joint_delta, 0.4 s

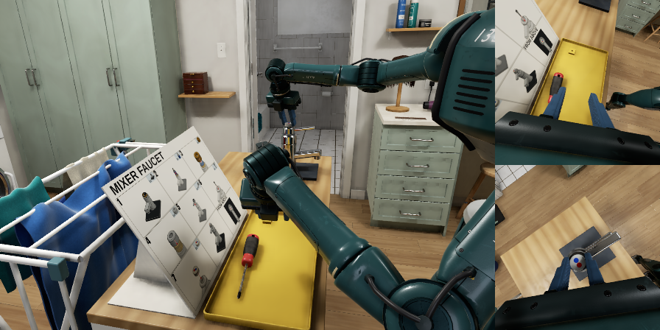R joints 64 54 -54 60 -133 104 108, 496 -565 199, -17 -38 -91, -93 37 1, 28. L joints 32 22 -37 101 -116 82 -41, 448 20 143, 6 -64 -77, -100 -7 -1, 44. Torso joints 489. Base. Camera 332 667 508, 24 -90 -36, -97 -24 -3

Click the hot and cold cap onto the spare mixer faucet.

R490496498489500484500472 L502498499497499500500500 B500500500
